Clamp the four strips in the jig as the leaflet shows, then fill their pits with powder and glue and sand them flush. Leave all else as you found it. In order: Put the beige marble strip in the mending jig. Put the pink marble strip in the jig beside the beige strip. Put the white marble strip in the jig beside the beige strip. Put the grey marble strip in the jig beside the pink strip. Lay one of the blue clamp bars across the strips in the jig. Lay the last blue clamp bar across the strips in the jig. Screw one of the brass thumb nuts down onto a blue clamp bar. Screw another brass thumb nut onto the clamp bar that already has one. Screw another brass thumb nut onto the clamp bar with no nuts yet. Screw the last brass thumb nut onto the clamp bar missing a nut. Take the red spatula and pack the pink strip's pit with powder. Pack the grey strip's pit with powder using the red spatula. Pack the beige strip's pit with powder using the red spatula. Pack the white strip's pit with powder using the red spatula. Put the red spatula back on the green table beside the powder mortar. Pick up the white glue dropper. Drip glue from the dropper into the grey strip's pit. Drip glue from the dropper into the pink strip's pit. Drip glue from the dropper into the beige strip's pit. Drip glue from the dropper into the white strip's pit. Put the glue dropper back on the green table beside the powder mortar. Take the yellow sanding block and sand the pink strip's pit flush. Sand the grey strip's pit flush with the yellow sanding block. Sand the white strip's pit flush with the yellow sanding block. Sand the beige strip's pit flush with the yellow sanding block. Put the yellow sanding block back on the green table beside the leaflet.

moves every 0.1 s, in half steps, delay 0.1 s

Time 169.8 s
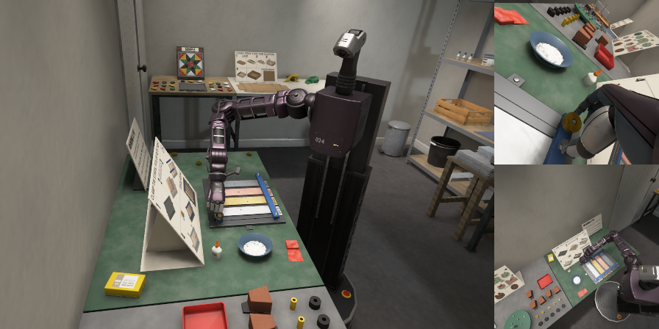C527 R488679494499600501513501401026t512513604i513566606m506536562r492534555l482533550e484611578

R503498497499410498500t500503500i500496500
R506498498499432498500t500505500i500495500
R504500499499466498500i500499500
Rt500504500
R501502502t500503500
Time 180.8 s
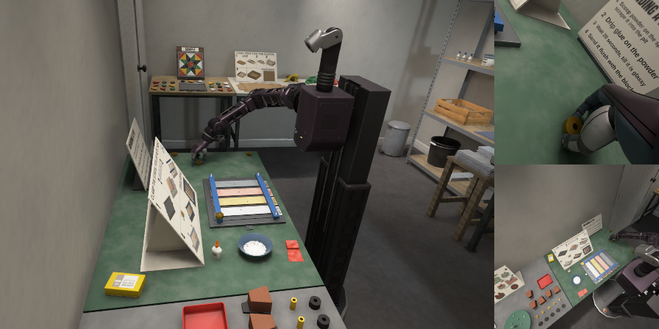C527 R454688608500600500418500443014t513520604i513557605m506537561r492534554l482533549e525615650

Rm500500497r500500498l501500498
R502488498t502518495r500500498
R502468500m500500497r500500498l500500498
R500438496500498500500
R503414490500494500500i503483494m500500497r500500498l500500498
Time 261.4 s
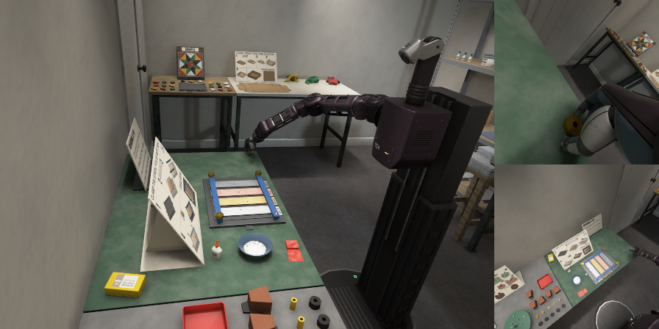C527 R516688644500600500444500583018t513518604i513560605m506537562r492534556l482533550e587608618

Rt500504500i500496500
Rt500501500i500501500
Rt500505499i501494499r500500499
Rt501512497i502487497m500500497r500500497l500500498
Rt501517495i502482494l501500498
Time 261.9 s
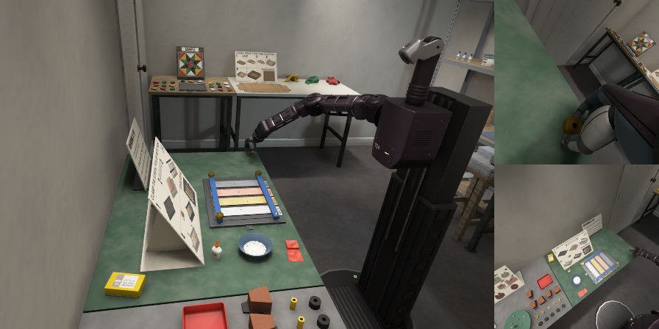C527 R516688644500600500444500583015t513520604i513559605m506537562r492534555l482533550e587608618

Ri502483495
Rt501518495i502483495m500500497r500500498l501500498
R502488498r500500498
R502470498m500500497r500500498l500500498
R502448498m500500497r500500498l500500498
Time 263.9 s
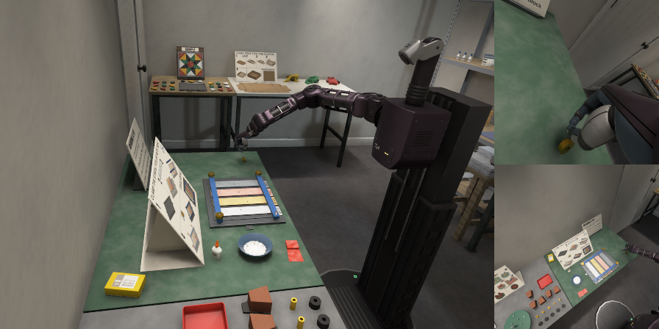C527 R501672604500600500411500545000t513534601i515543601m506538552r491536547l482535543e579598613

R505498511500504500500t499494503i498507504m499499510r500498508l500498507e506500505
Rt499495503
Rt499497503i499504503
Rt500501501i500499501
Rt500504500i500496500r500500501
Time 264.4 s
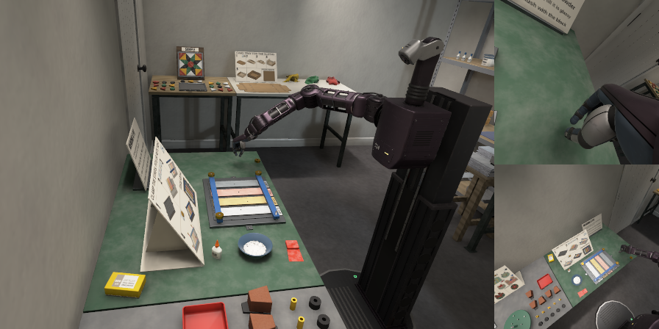C527 R502672606500600500411500547000t512530605i513549606m505537562r491534555l482533550e580598613

Rt500502500i500498500
R508498505500496500500t500496500i499504500
R517498512500490500500t500497500i500503500
R526496519500482500500t500489500i499511500
R536492524500476502500t500495500i499505500
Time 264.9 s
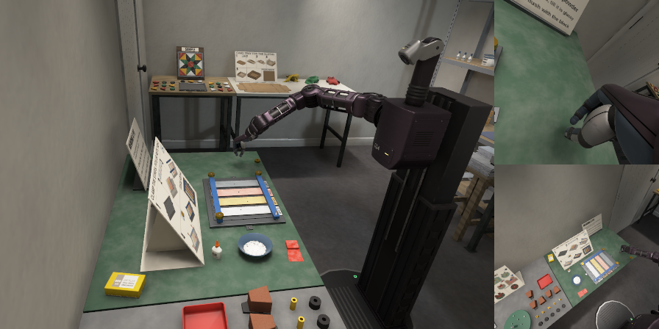C527 R504672607501600500409500541003t512528604i513551605m505537562r491533555l482533550e583597616

R541492528500470502500t500487500i499513500
R545494533500466500500t500496500i500505500
R547498533500466500500t500489500i500511500
R547502533500466500500t500499500i500501500
R547508533500464500500t501493500i500506500
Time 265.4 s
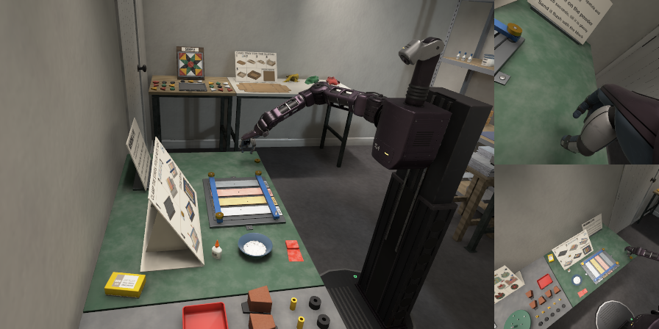C527 R514671614500600501401499516021t512516605i513563606m505537562r491533555l482533550e593596625

R547510533500464500500t500495500i500504500
R545510531500466500500
R541510528500470500500t500498500
R532508521500476500500
R523506514500482500500
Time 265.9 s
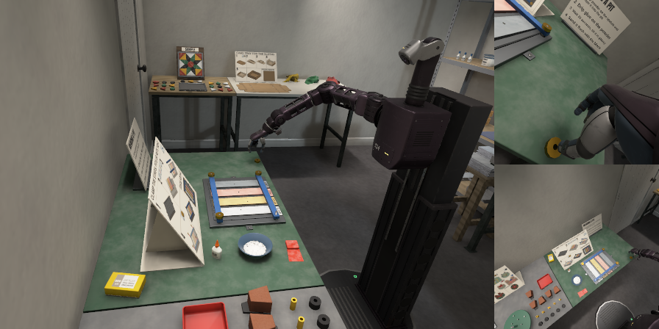C527 R524674623499600500401499487029t512511605i513567606m505537562r491533555l482533550e604596631

R514502505
R506500501500496500500
hold
hold
R502518498500500498500
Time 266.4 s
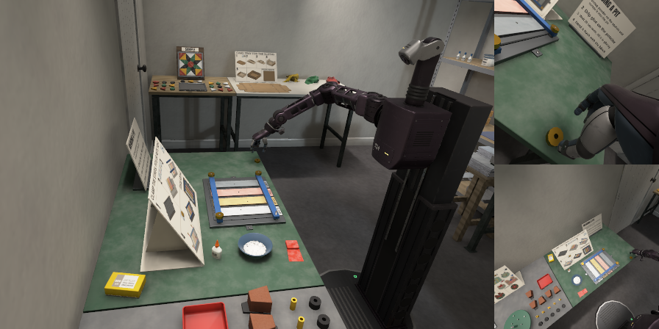C527 R526675625499600500402499481029t513511605i513567606m505537562r491533555l482533550e606596632

R504538500
R504554500
R504556500
R502544498
R502528498
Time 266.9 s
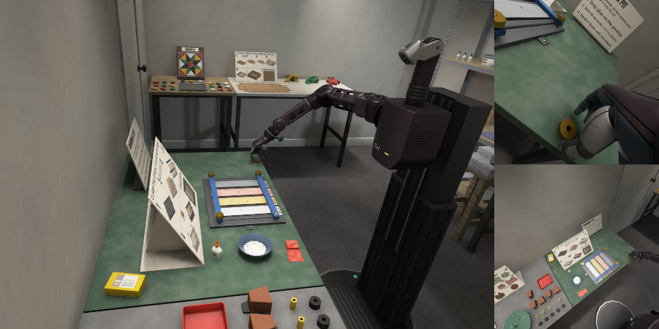C527 R527686625500600500402500481029t513511605i513568606m505537562r491533555l482533550e602600630

R502512496
hold
hold
Rt500506500i500495500
R500498498
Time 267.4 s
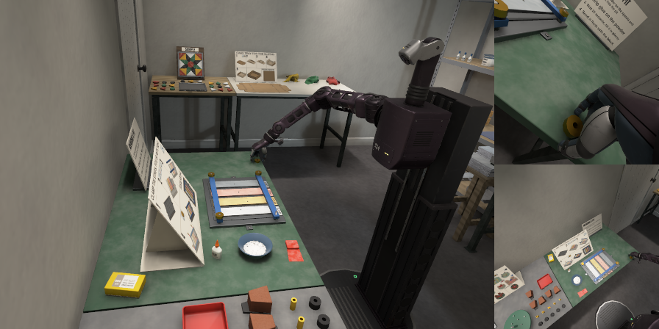C527 R527688625500600500402500481029t513511605i513567606m505537562r491533555l482533550e601602629

Ri500495500
Rt500504500i500494500
R502498496t500504500i500494500
Rt500504500i500494500
Rt500504500i500494500
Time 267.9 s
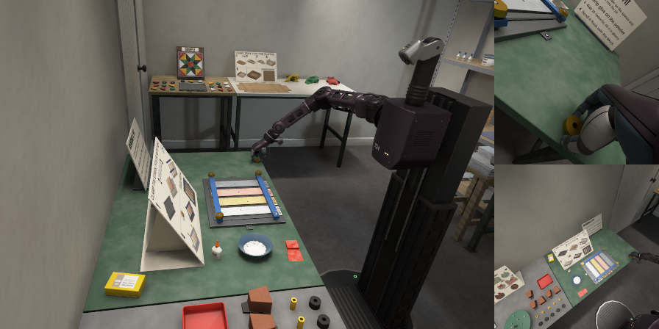C527 R527688625500600500402500481016t513519605i513559606m505537562r491533555l482533550e601602629

R502498496500500498500t500505500i500498500
Rt500504499i500494498
Rt500509498i501489497m500500498r500501498l501500499
Rt501512496i502485495m500500497r500500497l501500498
R500498498t501513496i502487496
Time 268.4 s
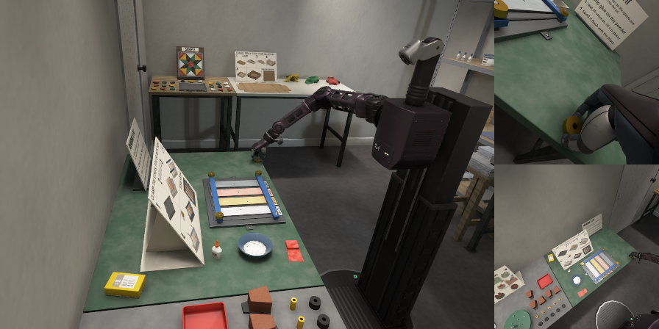C527 R527688625501600500402501481014t512521605i513557605m505537561r491534554l482533549e601602628

Rt502514496i502487496m500500497r500500498l501500498
Ri502488497r500500498l501500498
Rm500500497r500500498
hold
Ri501487497m500500498r500500498l500500498
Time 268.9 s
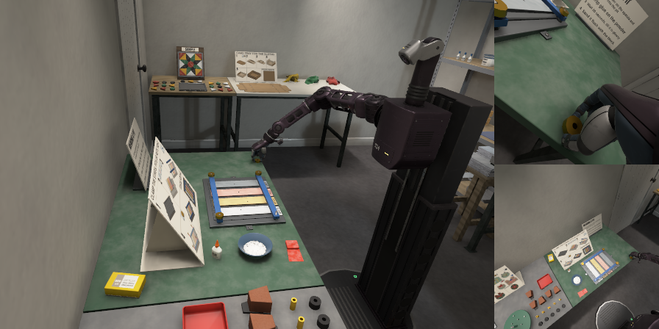C527 R527688625501600500402501481014t513521604i514557605m505537557r492533551l483533546e600602628

R502494496m500500498r500500498
R500478496
R497460492m500500498r500501498l500501499
R485442472
R471434447
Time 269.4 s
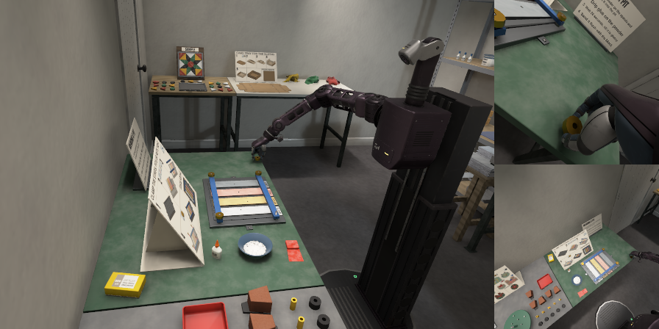C527 R526683624501600500402501481013t513521604i513556606m505537554r492534549l482533544e602600629

R461434428500498500500
R463440416500496500500
R484456406500492500500t501513497i502487496m500501499r500501499l500501499
R503468396500488500500
R517480391500486500500e485490492
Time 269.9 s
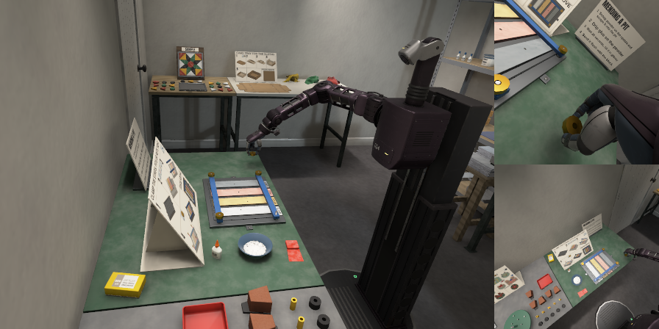C527 R519669605501600500403501477013t513521604i513556605m505538553r492535548l482534543e599595628

R524488390500486500500e483492490
R526492390500486500500e477498486
R526494388498484500500e474500483
R526494390498484500500e468498479
R526494390500486500500
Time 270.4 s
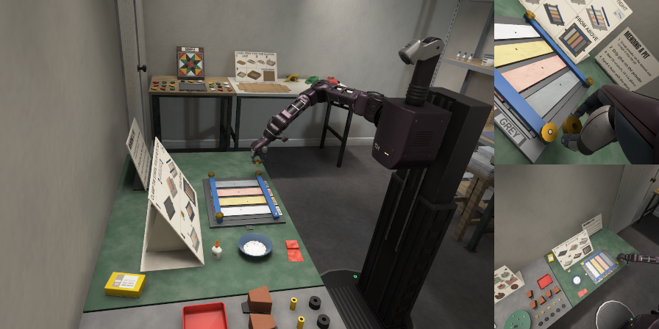C527 R525667574500600500407500463014t513521604i513556605m505538553r492535547l482535543e592594624

R526496390500486500500
R526496390500486500500
R525498392498484500500
R524500390498484500500e447506446
R523500392500486500500
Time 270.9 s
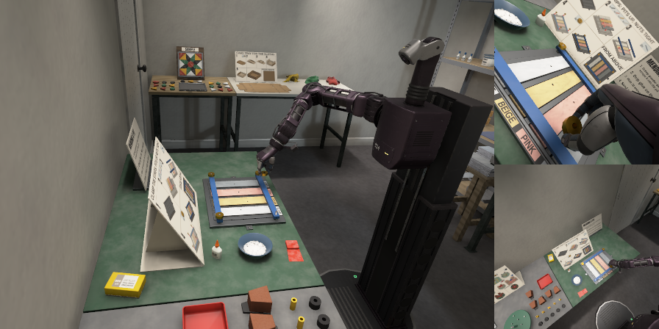C527 R531666549500600500412500453014t513521604i513556605m505538553r492535547l482535543e583595616

R525500392500486500500
R525502392500486500500
R525504392500484500500
R525506392500484500500e456508421
R525508392498484500500
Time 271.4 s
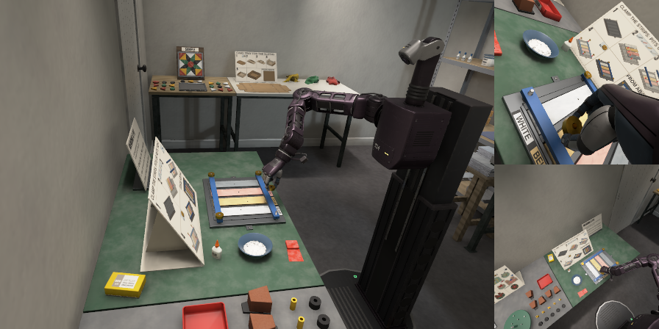C527 R537667519501600501420501441014t513521604i513556605m505538553r492535547l482535543e567599595

R522512402500486500500
R518522419500488500500
R513530453
R506532483
R504522496
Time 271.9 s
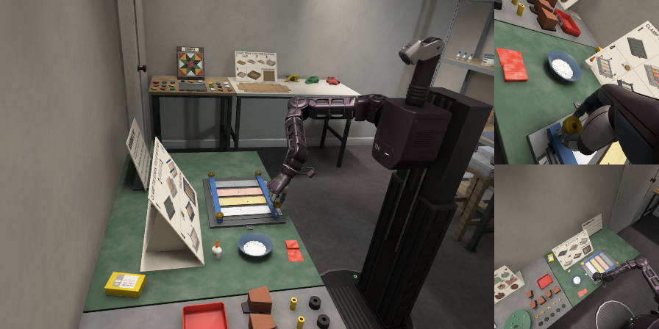C527 R541673503501600501425501434014t513521604i513556605m505538553r492535547l482535543e563603582

R502508500
hold
hold
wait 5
R502502500
R500506498
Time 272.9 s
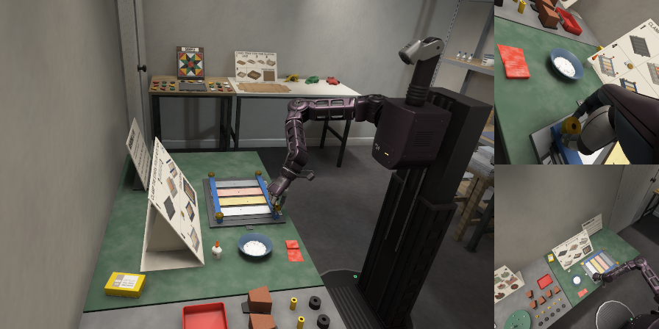C527 R541675503501600500425501434014t513521604i513556605m505538553r492535547l482535543e563605581

R500508498
R500506498
R502504498
R502504498
R502506498
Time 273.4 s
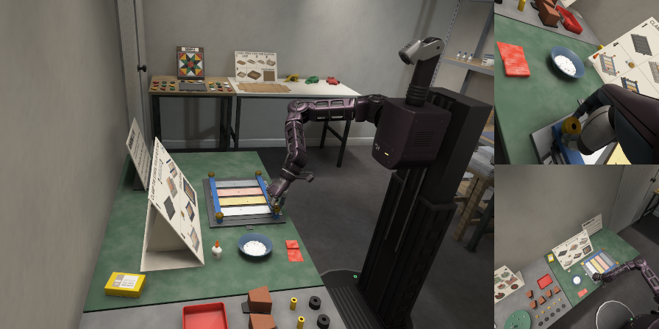C527 R541676503501600500425501434014t513521604i513556605m505538553r492535547l482535543e563606581

R502508498
R502510498e499502494
R502512498
R502508498
R502498498
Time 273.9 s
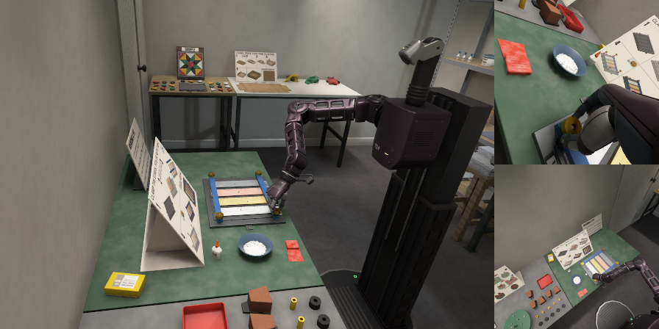C527 R541678503501600500425501434014t513520604i513555605m505538553r492535547l482535543e563607580

hold
hold
hold
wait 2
R506502503t501510498i501492498r500501500
R511504507500498502500t500503500i500498500r500501500
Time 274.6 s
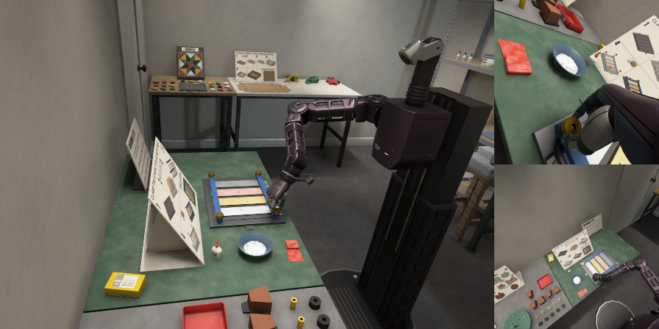C527 R541678503501600500425501434014t513521604i513556605m505538553r492535547l482535543e563607580

R518506516t500498500i500501500r500499500
R524504525t500495500i500501500r500499500
R522504537t500492500i501500499
R519504548t500483500i501508499m500499504r500499502l501498502
R525504551t500480500i501509499m500500505r500499505l500498504
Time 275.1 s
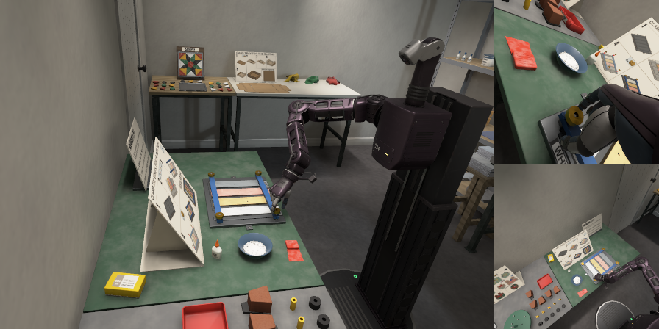C527 R544679509499600500425499434032t513513605i512579605m505538553r492534548l482534543e565608588

R536502540i501505500m500500505r500500504
R545500515t500492500m500500505r500500503
R545500491m500499504r500500502l500500501
R533500469i504496502m500499504l501500501e492508477
R521500456i506498502r500500502l501500501e486504464
